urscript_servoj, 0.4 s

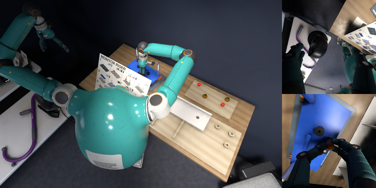R joints 102 52 -86 103 -82 78 78, 451 -103 931, -3 1 -100, -99 13 3, 8, tips 0 -12 144, 12 13 146, -12 12 147. L joints 148 104 -102 104 -61 115 -58, 332 410 1216, -1 -1 -100, 0 -100 1, 126, tips 0 75 145, 12 -74 147, -12 -74 147. Torso joints 465. Base. Camera -335 -225 1876, 53 10 -84, 14 -99 -3
servoj([1.7837, 0.9144, -1.4998, 1.7945, -1.4278, 1.3607, 1.3661]) # right
rq_move(240) # right
set_thumb([0.000, -0.012, 0.144]) # right
set_index([0.012, 0.013, 0.146]) # right
set_middle([-0.012, 0.012, 0.147]) # right
servoj([2.5918, 1.8213, -1.7795, 1.8098, -1.0631, 2.0067, -1.0153]) # left
rq_move(0) # left
set_thumb([0.000, 0.075, 0.145]) # left
set_index([0.012, -0.074, 0.147]) # left
set_middle([-0.012, -0.074, 0.147]) # left
set_torso([0.465])
set_base([0.000, 0.000, 0.0000])

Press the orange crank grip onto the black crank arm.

servoj([1.7827, 0.9141, -1.5001, 1.7944, -1.4287, 1.3595, 1.3661]) # right
rq_move(222) # right
set_thumb([0.000, -0.018, 0.145]) # right
set_index([0.012, 0.018, 0.146]) # right
set_middle([-0.012, 0.017, 0.147]) # right
servoj([2.5905, 1.8207, -1.7805, 1.8096, -1.0634, 2.0055, -1.0160]) # left
